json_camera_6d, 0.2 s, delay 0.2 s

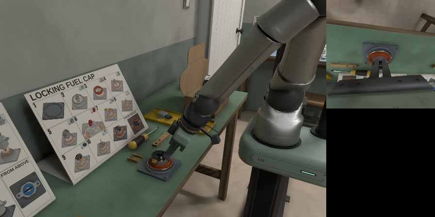R 16 147 824, -47 74 48, -28 39 -88, 8. Base. Camera 1327, 1 -91 -40
{"arm": {"position": [0.016, 0.147, 0.824], "rotation": [0.835, 0.550, -0.029, -0.284, 0.385, -0.878], "gripper": 0.008}, "base": [0.000, 0.000, 0.000]}

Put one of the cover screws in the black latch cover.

{"arm": {"position": [0.016, 0.148, 0.825], "rotation": [0.836, 0.549, -0.030, -0.284, 0.385, -0.878], "gripper": 0.013}, "base": [0.000, 0.000, 0.000]}
